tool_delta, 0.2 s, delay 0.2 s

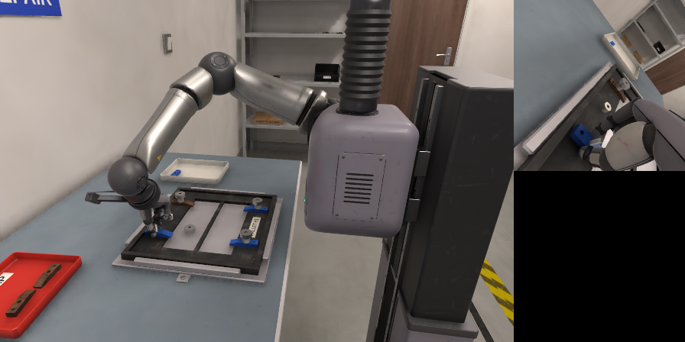R -228 434 670, 0 100 0, 18 0 98, 5, tips 13 26 105, 13 50 106, 6 38 53, -8 36 47. Base. Camera 458, 0 40 92, 100 0 0

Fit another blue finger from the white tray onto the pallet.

R500500503500500500501t500499500i500501500m500500500r500500500
